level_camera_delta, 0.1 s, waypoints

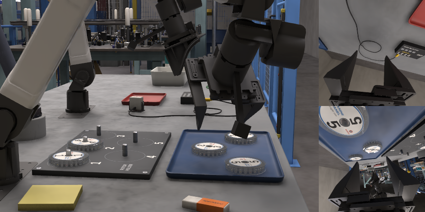R 109 184 850, -17 71 69, -98 -1 -22, 75. L 47 140 1343, 37 92 -14, 13 10 99, 75. Camera 253, 0 17 98, 100 1 0

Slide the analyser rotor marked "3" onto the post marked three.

hold
